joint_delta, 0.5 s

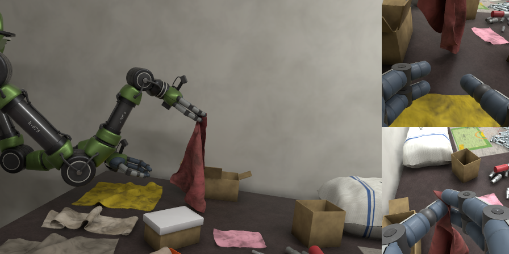R joints 10 35 119 9 -86 105, 694 -385 330, 63 -62 -48, -70 -71 -1, 0, tips 0 -5 147, 12 5 148, -12 7 148. L joints -35 15 96 61 -60 44, 564 -253 99, 68 -68 -28, -71 -71 0, 31, tips 0 25 146, 12 -24 146, -12 -23 146. Torso joints 346. Camera 80 -1264 444, 55 83 -14, 84 -54 8

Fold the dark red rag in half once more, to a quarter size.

R453520478319490608500t500512494i500489495m500491496 L495524481489506512501t500500500i500500500m500500500
